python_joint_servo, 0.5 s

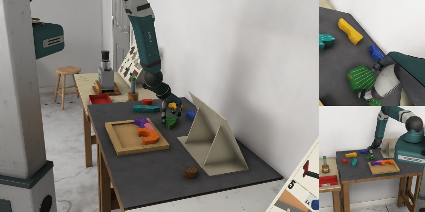R joints 45 81 84 -22 2, 484 -397 25, 1 1 -100, 69 -72 0, 37, tips 16 10 125, 15 79 126, 6 44 69. Torso joints 909. Base. Camera -734 -574 557, 92 18 -36, 20 -98 4
arm.servo_j([0.781, 1.418, 1.468, -0.389, 0.033])
arm.gripper.move(0.037)
arm.move_thumb(0.016, 0.010, 0.125)
arm.move_index(0.015, 0.079, 0.126)
arm.move_middle(0.006, 0.044, 0.069)
torso.move(0.909)
base.move(0.000, 0.000, 0.000)

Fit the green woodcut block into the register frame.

arm.servo_j([0.777, 1.382, 1.509, -0.394, 0.036])
arm.gripper.move(0.021)
arm.move_thumb(0.015, 0.020, 0.124)
arm.move_index(0.015, 0.070, 0.124)
arm.move_middle(0.006, 0.044, 0.067)
